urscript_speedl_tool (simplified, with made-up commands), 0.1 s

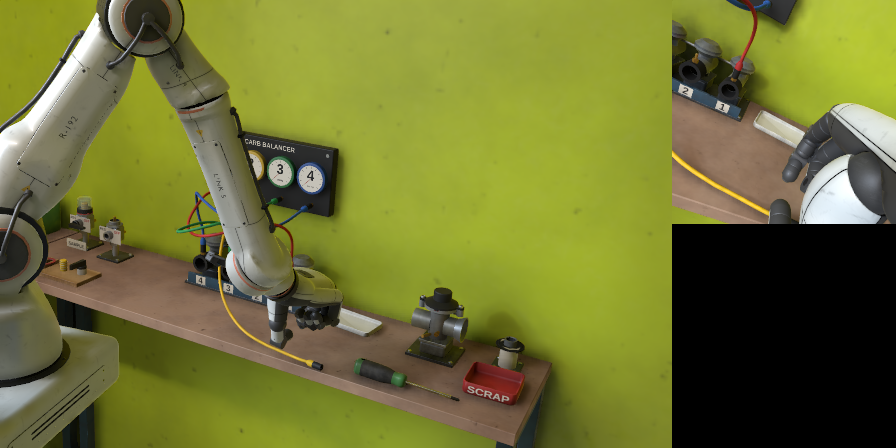R -26 664 1313, 1 96 27, 57 -23 79, 11, tips 24 44 154, 25 90 157, 9 61 105, -14 57 94, -30 55 84. Base. Camera 724, 2 32 95, 100 -7 0

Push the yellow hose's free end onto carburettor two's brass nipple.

speedl(in_tool([-0.125, 0.025, 0.046, 0.42, -0.60, -0.08]), a=5)
rq_move(235)
set_thumb([0.000, 0.000, 0.000])
set_index([0.000, 0.000, 0.000])
set_middle([0.000, 0.000, 0.000])
set_ring([0.000, 0.000, 0.000])
set_little([0.000, 0.000, 0.000])
set_base([0.000, 0.000, 0.00])
